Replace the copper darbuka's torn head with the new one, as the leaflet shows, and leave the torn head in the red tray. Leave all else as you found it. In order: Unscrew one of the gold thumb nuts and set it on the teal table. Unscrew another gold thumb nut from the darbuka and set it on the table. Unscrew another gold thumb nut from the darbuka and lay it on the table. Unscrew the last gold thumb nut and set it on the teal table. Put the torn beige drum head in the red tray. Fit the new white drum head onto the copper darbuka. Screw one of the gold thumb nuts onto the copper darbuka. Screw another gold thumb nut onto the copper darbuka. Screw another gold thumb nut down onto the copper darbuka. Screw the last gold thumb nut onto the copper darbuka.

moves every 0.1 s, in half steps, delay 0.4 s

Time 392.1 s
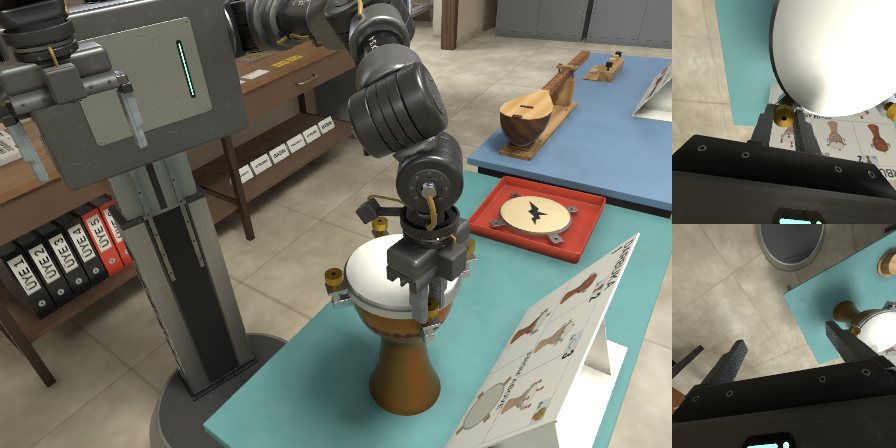C535 R418561384500600500580500560110e362484354 L520620366500600500577500563027e508536425

L500500503500628500500e500498500
L500500503500626500500e499500498
L501500502502626499500e500502500
L501498502502626499500e500502500
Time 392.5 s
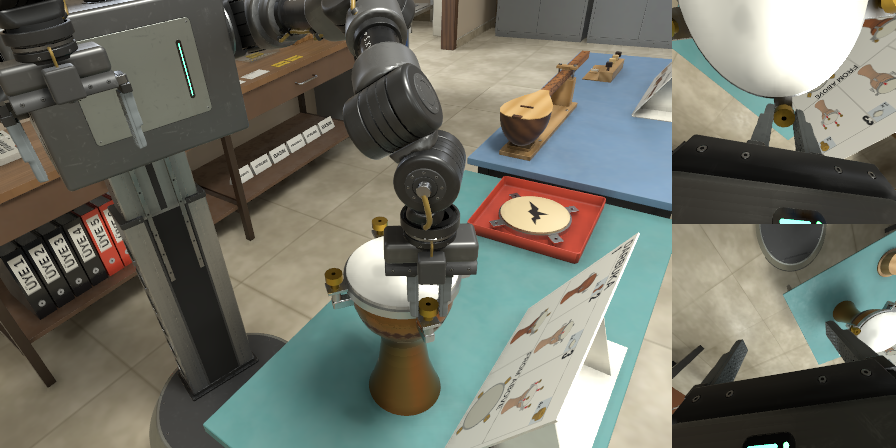C535 R417561384500600500580500560110e362484354 L520620366500600500598500481027e508532426

L501498502500626500500e499502498
L500498500500626500500e500500500
L500500500500626500500e500502500
L498500501500626500500e500500500
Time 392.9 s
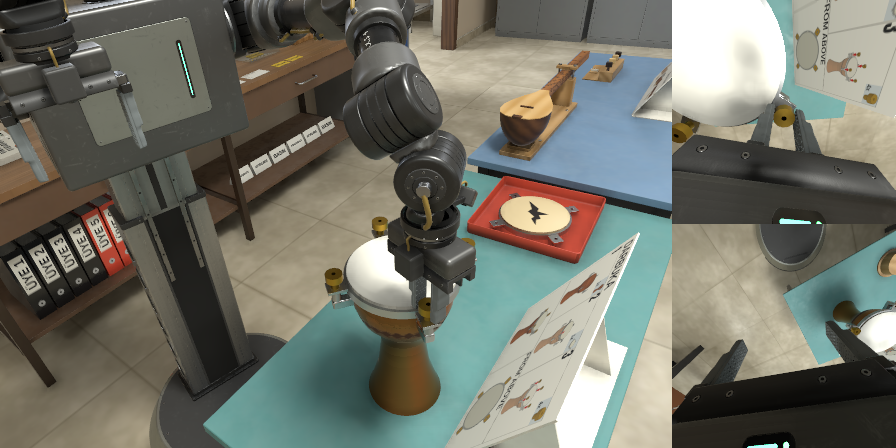C535 R417561384500600500580500560110e362484354 L520620367500600500547500412027e508531426

L498498501500626500500e500500500
L498498501500626500500e501498502
L501498502500624500500e500500500
L501498502500626500500e500500500
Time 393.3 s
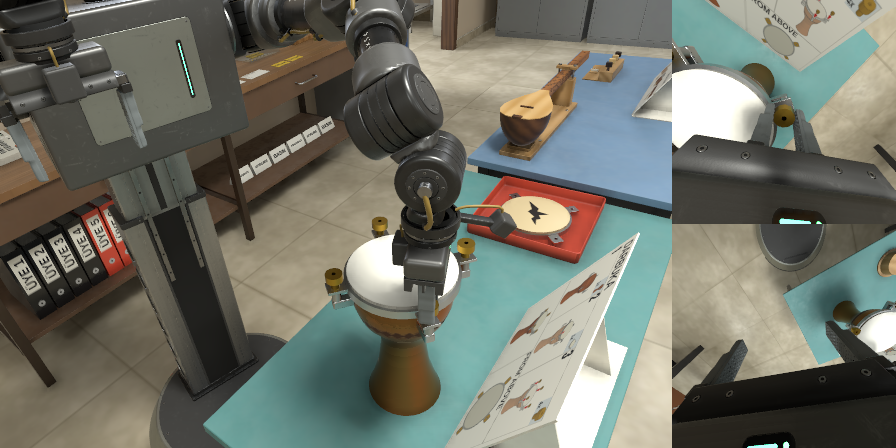C535 R418561384500600500580500560110e362484354 L520620367500600500472500404027e508532426

L501498502500628500500e501498502
L500500500500626500500e501498502
L498500501500626500500e501498502
L498500501500628500500e501498502
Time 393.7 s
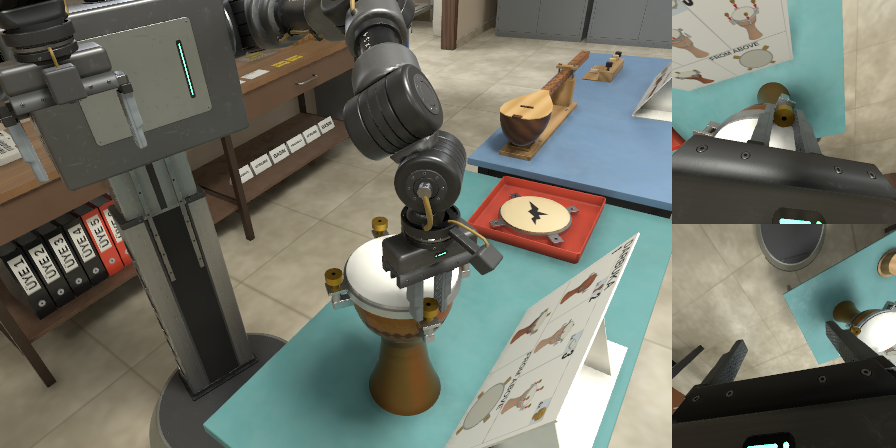C535 R418561384500600500580500560110e362484354 L520620367500600500404500471027e508532426

L498500501500628500500e502496503
L500498500500618500510
L501498502500578500508
hold
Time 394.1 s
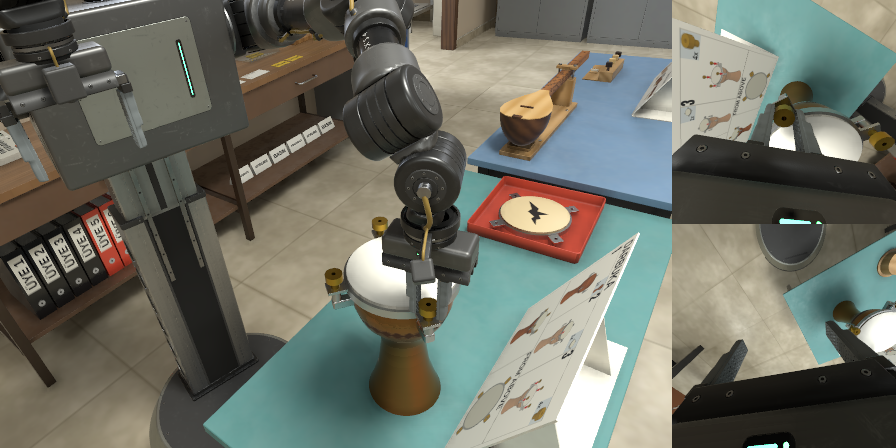C535 R418561384500600500580500560110e362484354 L520620367500600500417500555027e507532426

L500500500
L500500500500492500500
L500500500500452500500
L500500500500406500500
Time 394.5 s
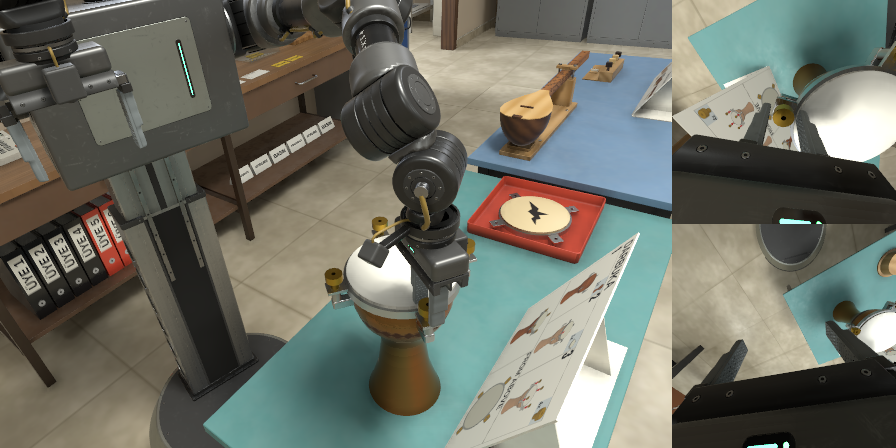C535 R417561384500600500580500560110e362484354 L520620367500600500468500595037e507530426

L500500500500378500500
L500500500500374500500
L500500500500374500500
L498502501500374500500e503510500
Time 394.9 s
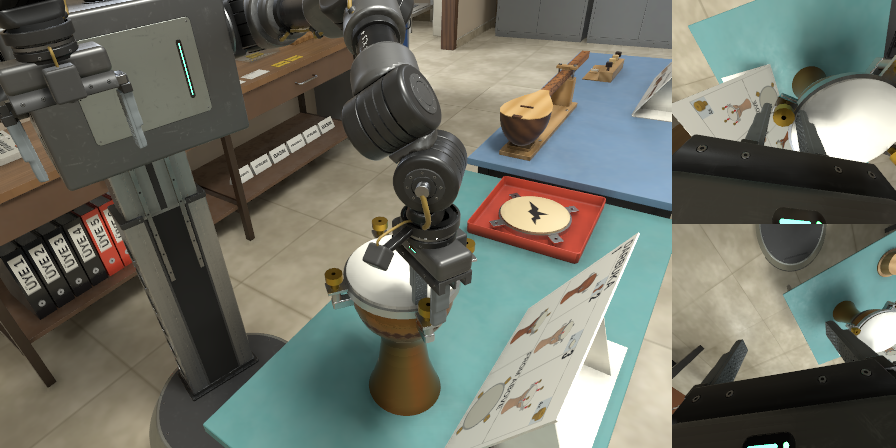C535 R417561384500600500580500560110e362484354 L520620367500600500451500587035e507530426

L498500501500374500500e501498502
L500498500500374500500
L498500501500374500500e500502500
L500500500500376500500e500498500
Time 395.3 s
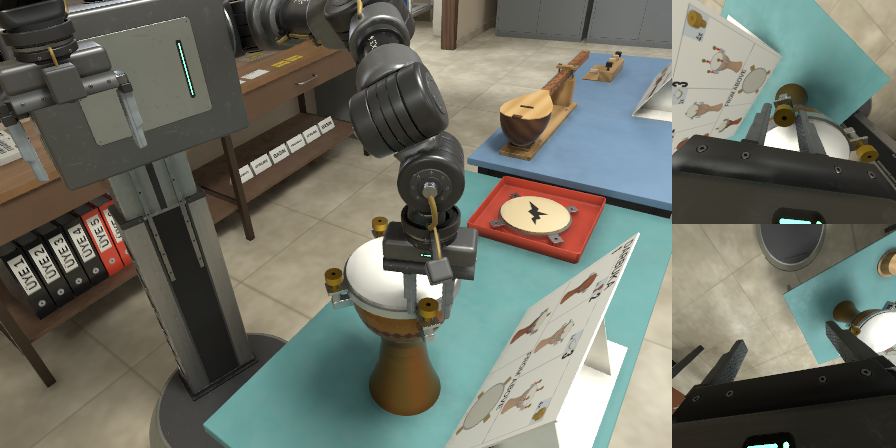C535 R417561384500600500580500560110e362484354 L520620366500600500404500527035e508536425

L500500500500374500500e500498500
L500500500500374500500e500500500
L500500503500374500500e500502500
L500498500500374500500e500500500
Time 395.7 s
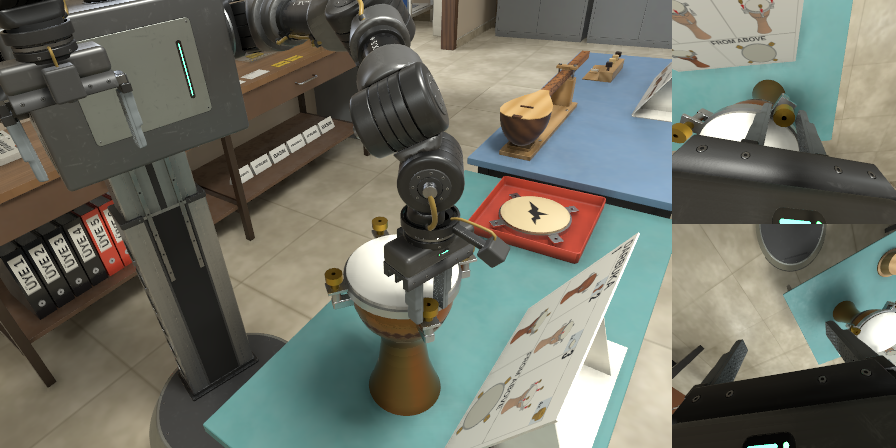C535 R417561384500600500580500560110e362484354 L520620367500600500424500435035e508536426

L500500500500374500500e500498500
L500500500500374500500e500500500
L500500500500374500500e500500500
L498500501500374500500e500502500
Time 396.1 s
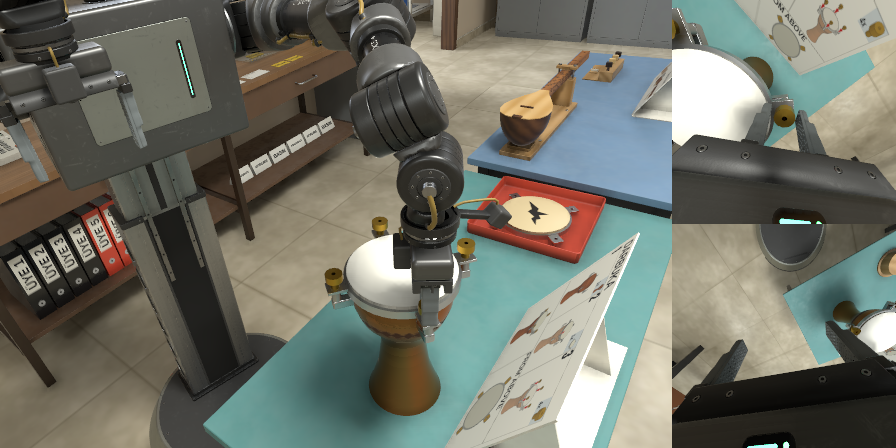C535 R417561384500600500580500560110e362484354 L520620367500600500502500400035e509536426

L498500501500374500500e500500500
L500500500500374500500e500498500
L500500500500374500500e500498500
L500498500498374501500e500500500
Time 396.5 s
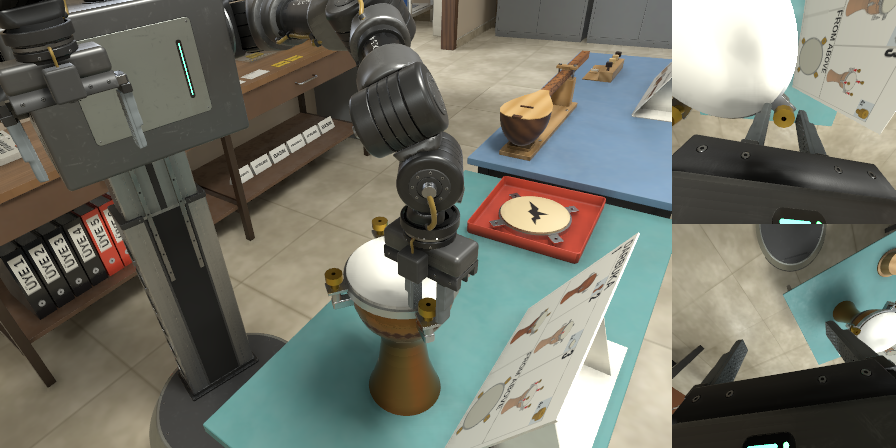C535 R417561384500600500580500560110e362484354 L520620367500600500579500439035e509536426

L500498500498374501500
L501500502500382500500e503510500
L501502502500422500500
L500500500500468500500
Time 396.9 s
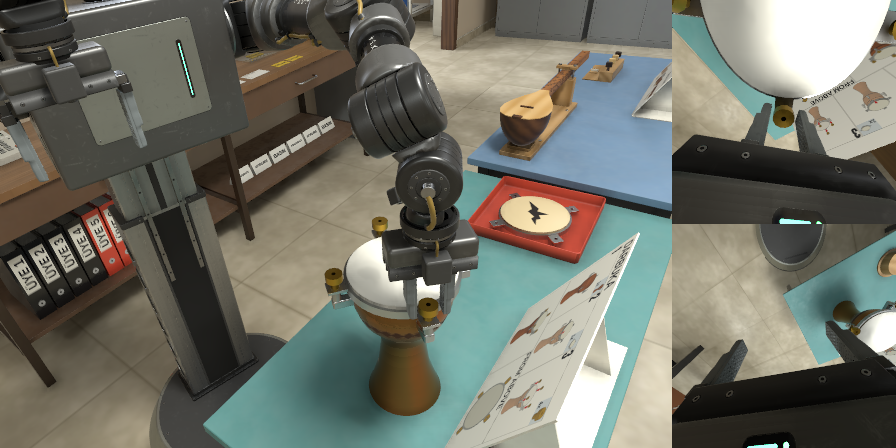C535 R417561384500600500580500560110e362484354 L520620367500600500597500522035e508536425

hold
hold
hold
L500500500500500500486
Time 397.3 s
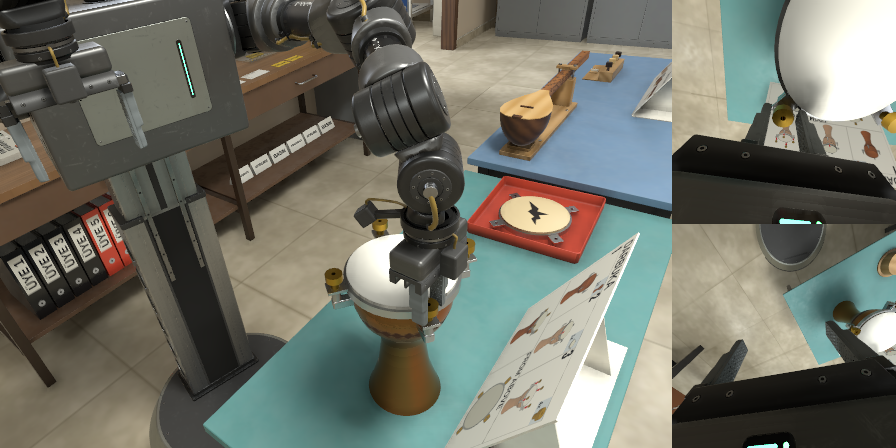C535 R418561384500600500580500560110e362484354 L520620367500600500564500577035e509537425

hold
hold
hold
hold
L500500503500500500495
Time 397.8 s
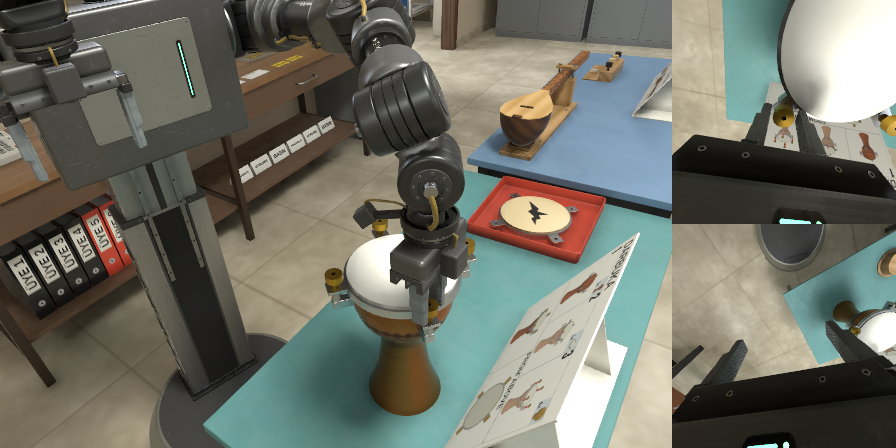C535 R418561384500600500580500560110e362484354 L520620367500600500562500579033e509538425

L500500500500528500500
L500500500500574500500e496474501
L498500501500612500500
L498500501500624500500
L501500502502626499500
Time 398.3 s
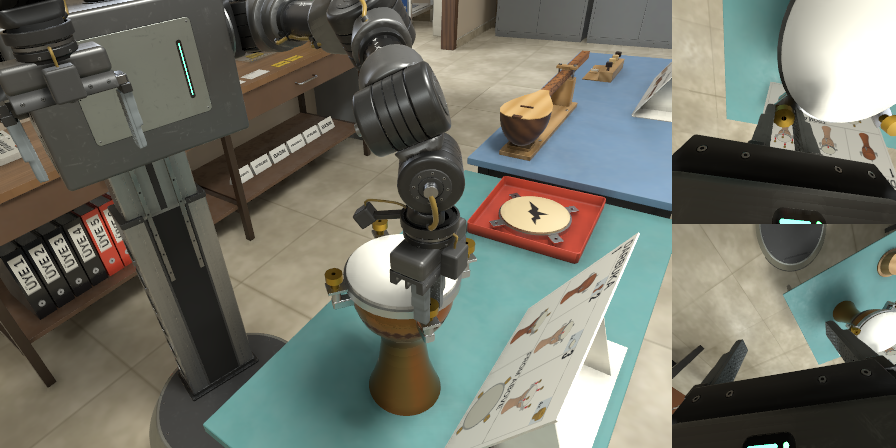C535 R418561384500600500580500560110e362484354 L520620366500600500563500578025e509538425

L501500502502626499500e498492501
L501500502500626500500e500500500
L501500502500626500500e499502498
L501500502500626500500e500502500
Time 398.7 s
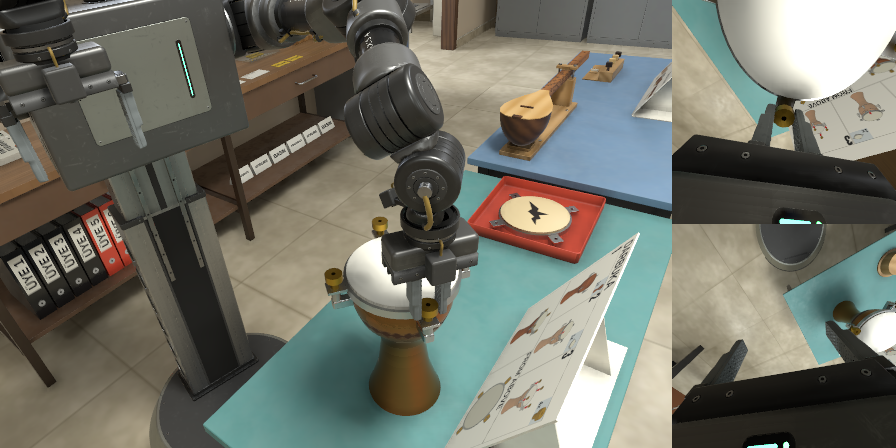C535 R417561384500600500580500560110e362484354 L520620366500600500599500514025e508533426

L501500502499624498500e499500498
L501500502499624498500e504502502
L501500502499626498500e499500498
L501500502500626500500e500500500
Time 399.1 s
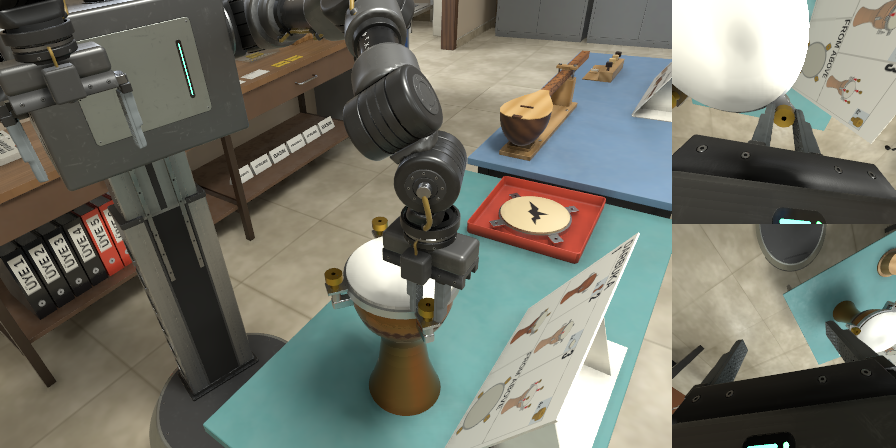C535 R417561384500600500580500560110e362484354 L520620366499600500573500432025e508531426

L500500503500626500500e499502498
L500500503500626500500e504504502
L500500503500626500500
L500500503500628500500e501498502
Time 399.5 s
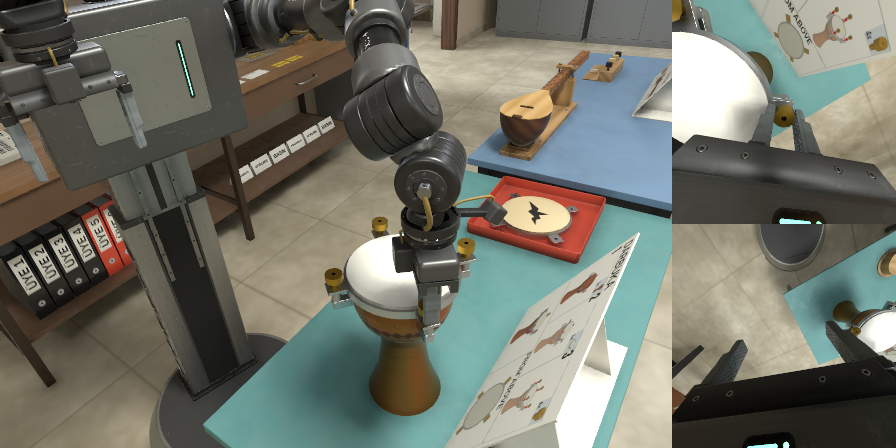C535 R417561384500600500580500560110e362484354 L520620366500600500494500400025e508532426

L500500503500626500500e500500500
L500500500500626500500e500502500
L501500502500626500500e500500500
L500500503500626500500e504504502
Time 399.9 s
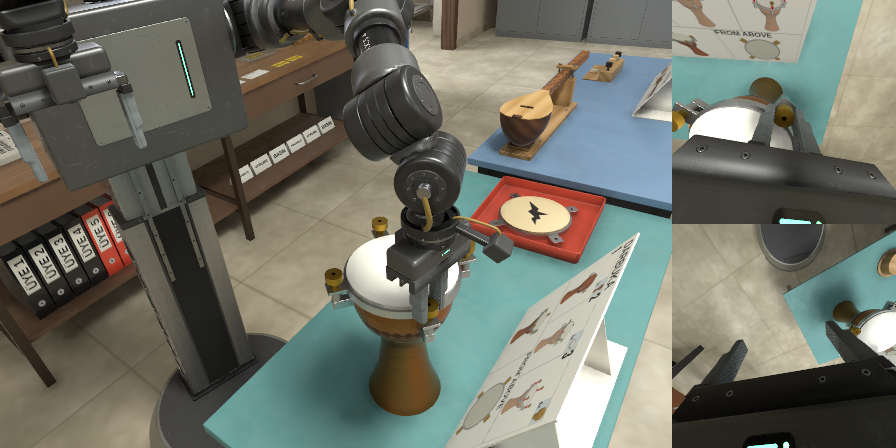C535 R417561384500600500580500560110e362484354 L520620366500600500419500441025e507531426

L500500503500624500500e504502502
L500500503500626500500e500498500
L500500503500626500500e500498500
L498500501500600500510
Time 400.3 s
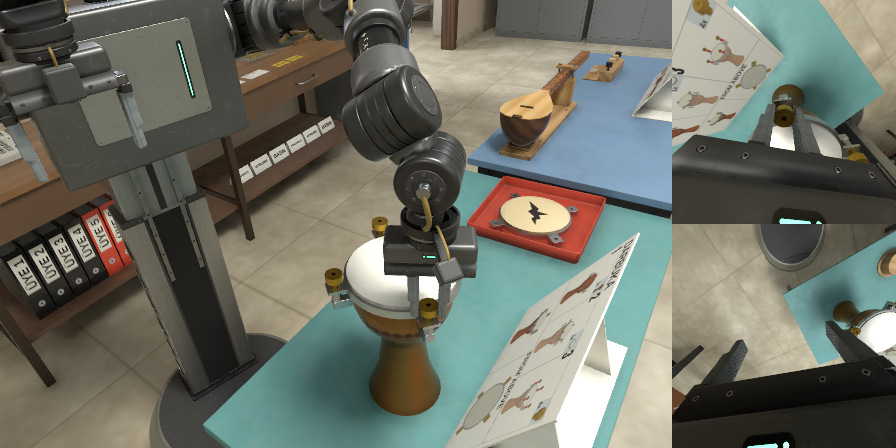C535 R417561384500600500580500560110e362484354 L520620366500600500403500526025e507532426

L498500501500554500500
hold
L500498500
L502498499500472500500
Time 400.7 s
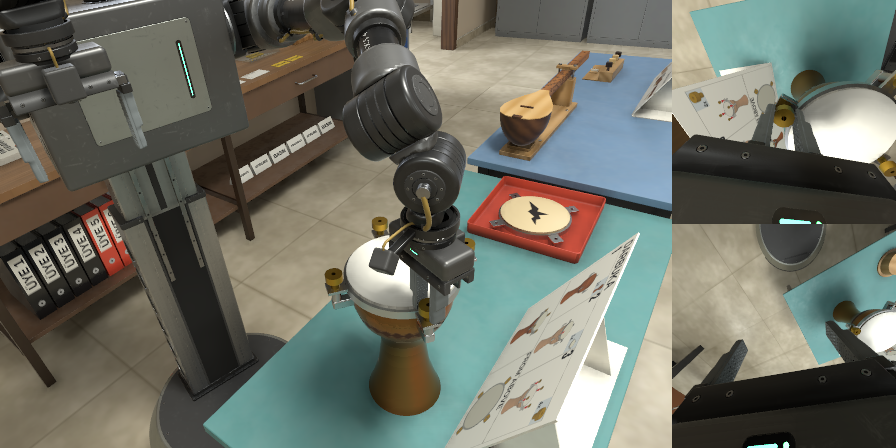C535 R417561384500600500580500560110e362484354 L520620367500600500457500590025e508531426

L502500499500426500500
L500500500500388500500
L498500501500376500500
L498500501500374500500
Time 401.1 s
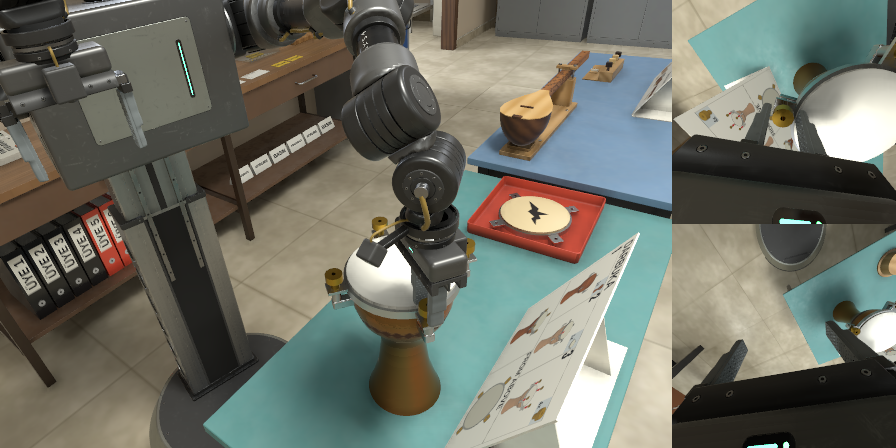C535 R417561384500600500580500561110e362484354 L520620367500600500469500595035e507531426

L500500500500374500500e503510500
L501500502500374500500e501498502
L500498500500374500500e501496502
L498500501500376500500e500500500
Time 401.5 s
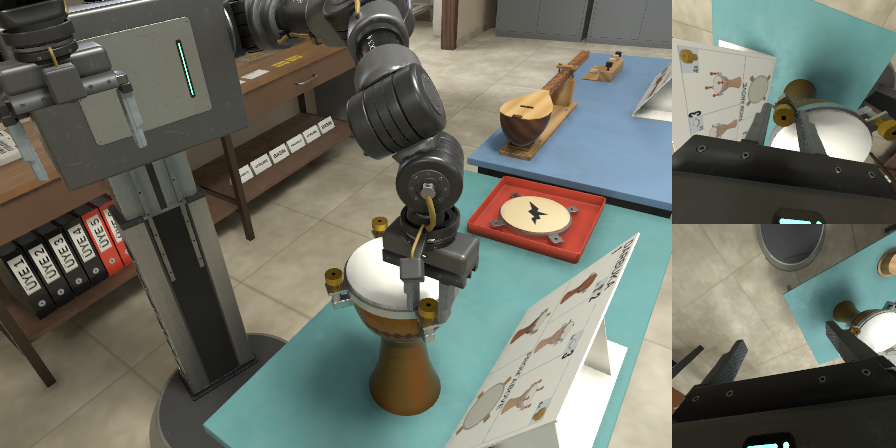C535 R417561384500600500580500560110e362484354 L520620367500600500418500557035e508535425

L498500501500372500500e500500500
L500500500500374500500e500498500
L500500500500374500500e500500500
L500500500500374500500e500500500
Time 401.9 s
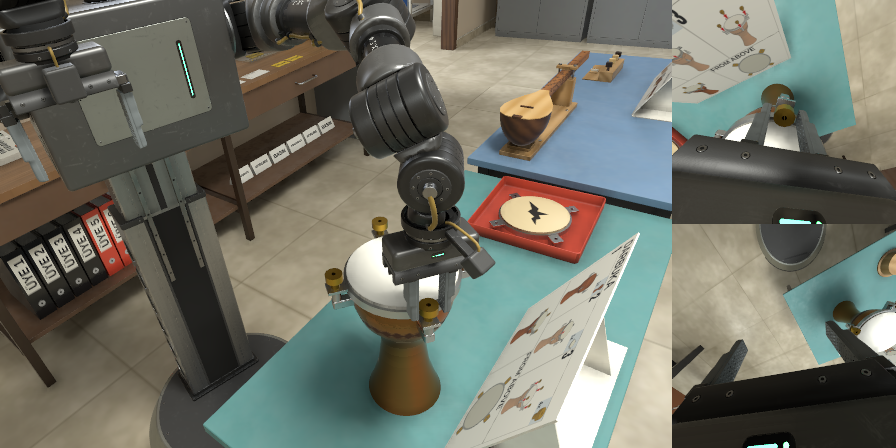C535 R417561384500600500580500560110e362484354 L520620367500600500404500474035e508536426

L498500501500374500500e500502500
L500498500500374500500e501496502
L500500500500374500500e500500500
L500500500500374500500e500500500
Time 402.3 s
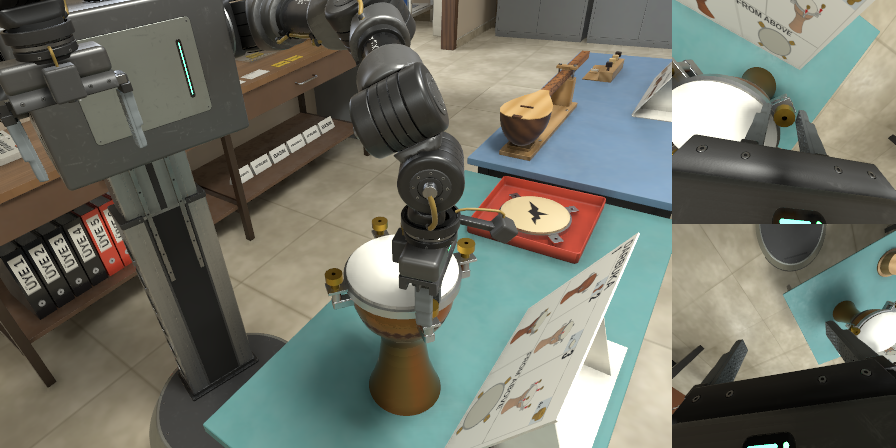C535 R418561384500600500580500560110e362484354 L520620367500600500460500408035e508536426

L500500500500374500500e500500500
L500500500500374500500e500500500
L500500500500374500500e500500500
L498500501500374500500e500500500
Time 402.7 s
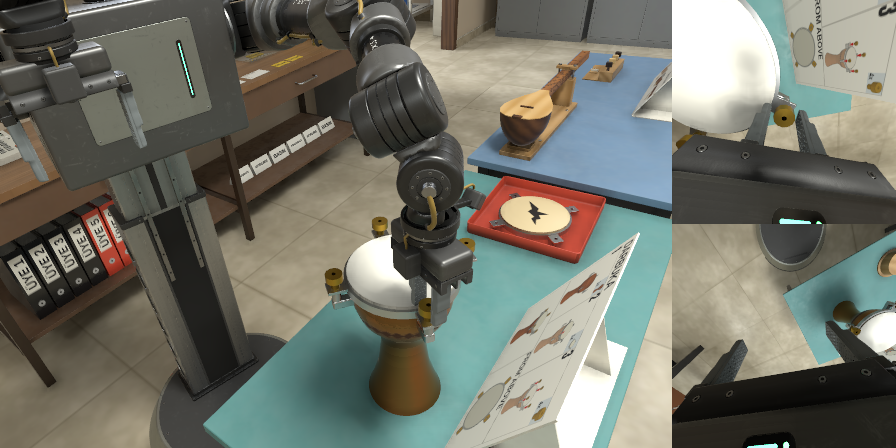C535 R417561384500600500580500560110e362484354 L520620367500600500555500416035e508536426

L498500501500374500500e500500500
L500498500500372500500e499504498
L500500500500374500500
L500500500498400501500e503512500
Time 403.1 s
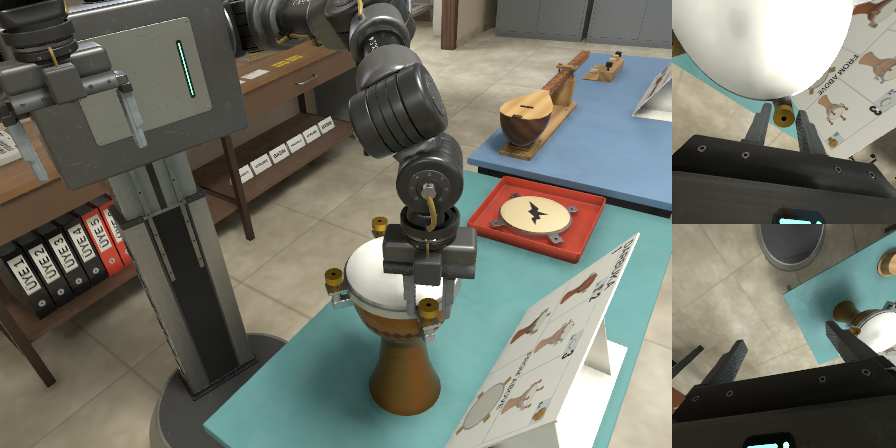C535 R417561384500600500580500560110e362484354 L520620367500600500599500489035e508536426

L500500500500448500500
hold
hold
hold
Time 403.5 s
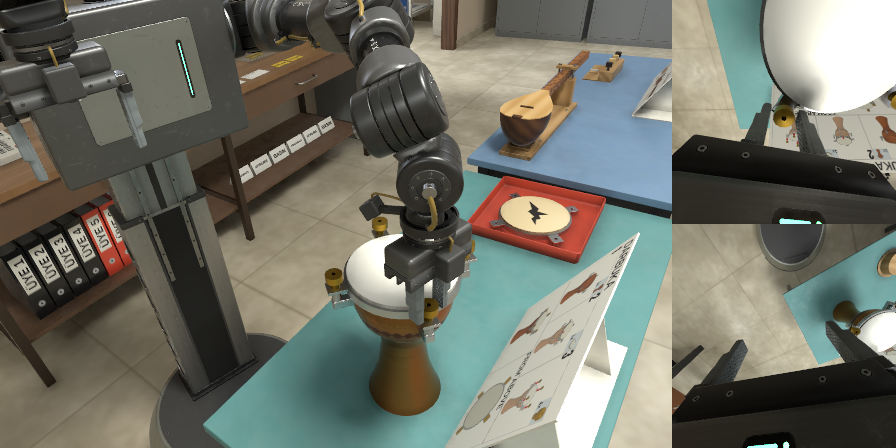C535 R417561384500600500580500560110e362484354 L520620367500600500572500570035e508537425

L500500500498500501485
hold
L501500502500500500500
hold
hold
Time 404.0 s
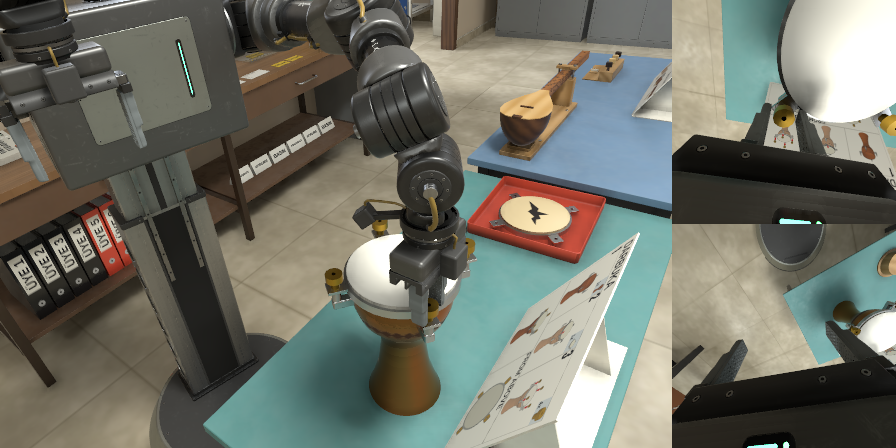C535 R417561384500600500580500560110e362484354 L520620367500600500562500578035e508538425

hold
L501500502500526500500
L500500500500572500500
L500500500500608500500
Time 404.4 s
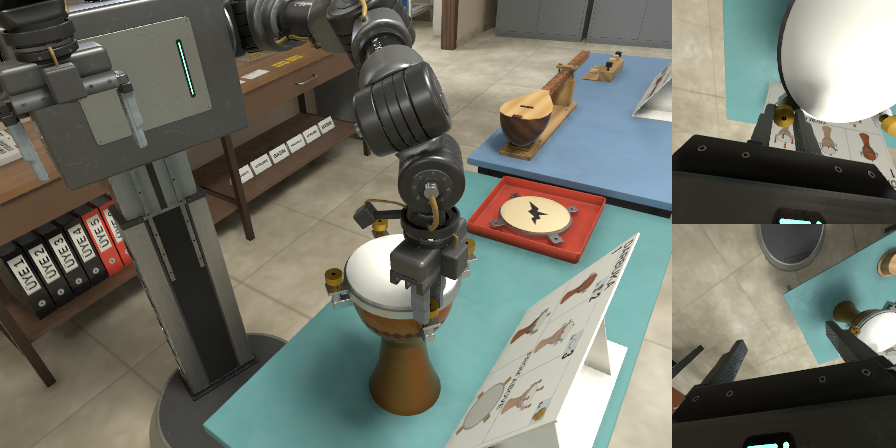C535 R418561384500600500580500560110e362484354 L520620366500600500562500578027e508538425

L498500501500624500500e498470504
L498500501500606500500
L498500501502578499500
L498500501502552499500
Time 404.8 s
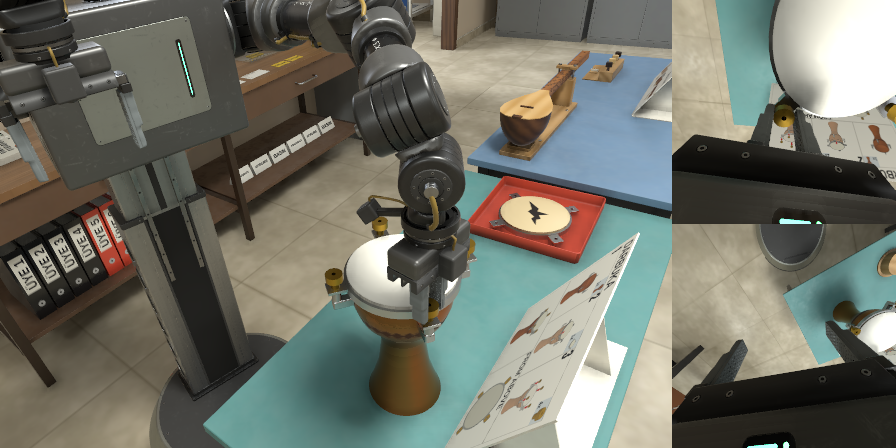C535 R417561384500600500580500560110e362484354 L520620366500600500577500564027e509537425

L498500501500542500500
L498500501500540500500e505502504
L498500501500540500500
L501500502500558500500
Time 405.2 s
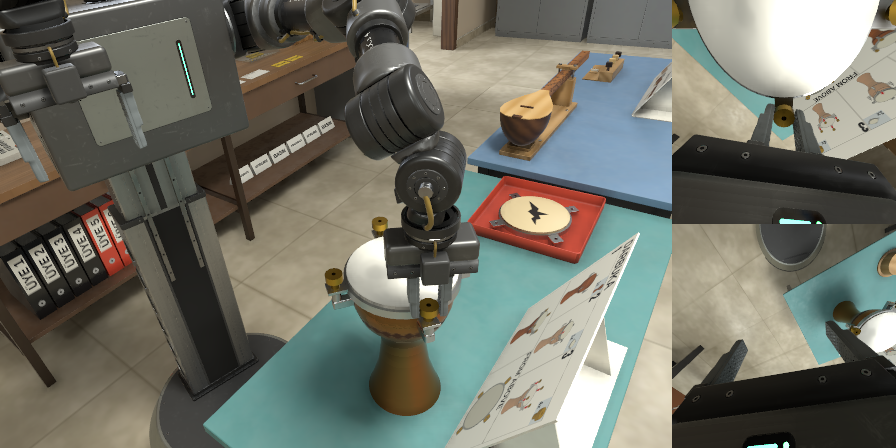C535 R417561384500600500580500560110e362484354 L520620367500600500600500496027e508532426

L501500502500590500500e501500502
L501500502500614500500e504506502
L501500502500622500500e504506502
L500500503500624500500e500500500
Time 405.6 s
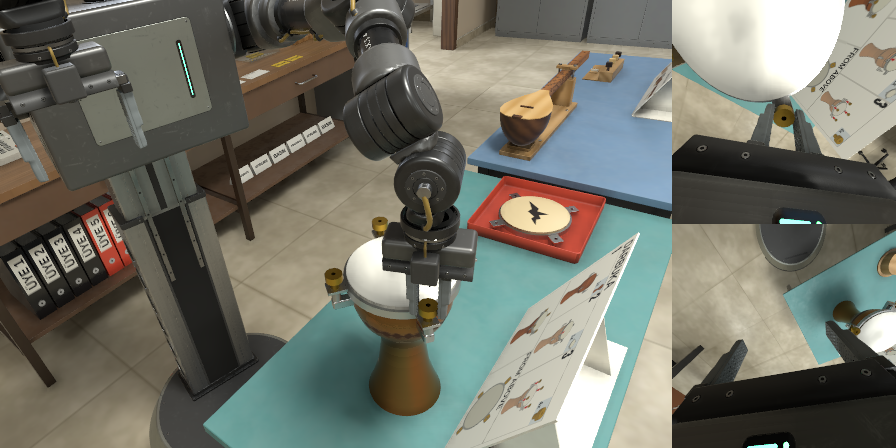C535 R418561384500600500580500560110e362484354 L520620366500600500594500467027e508532426

L500500503499624498500e500498500
L500500503499624498500e499498498
L501500502500626500500e500500500
L500500503500624500500e499500498
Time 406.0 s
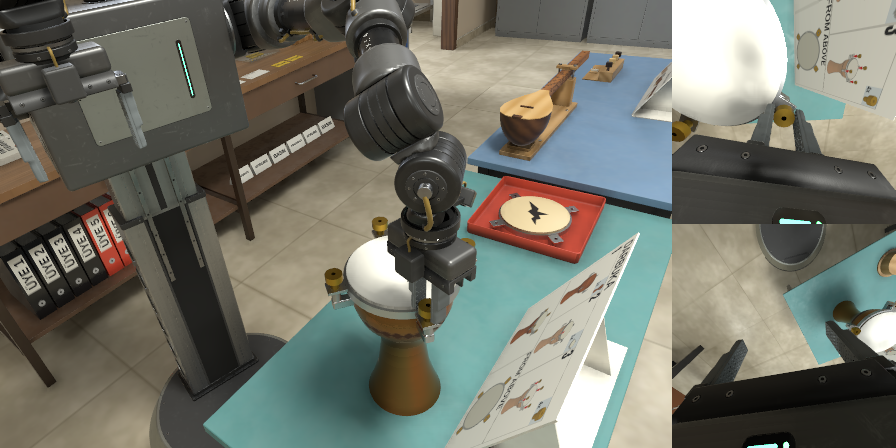C535 R417561384500600500580500560110e362484354 L520620366499600500549500413027e508532426

L500500503500624500500e503504500
L500500503500624500500e504502502
L501500502500624500500e500500500
L500500503500606500500
